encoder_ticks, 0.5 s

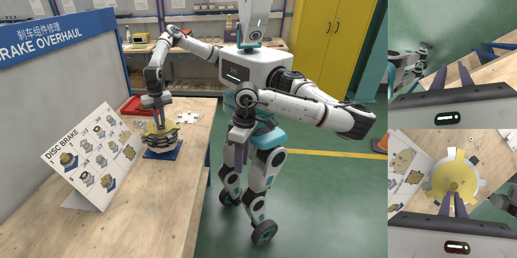R joints 121 12 -127 81 -52 70 149, 506 -76 157, 0 0 -100, -99 12 0, 13. L joints 93 75 -76 115 98 -105 -19, 380 360 189, 0 0 -100, 86 50 0, 36. Torso joints 396. Base. Camera 767 798 707, -37 -75 -54, -88 47 -6
3429,2184,598,2971,1451,2842,3738,13,3105,2901,1178,3356,3160,858,1834,36,396,0,0,2048

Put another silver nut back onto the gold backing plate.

3437,2194,604,2979,1450,2851,3719,24,3105,2901,1179,3357,3161,858,1835,36,396,0,0,2048
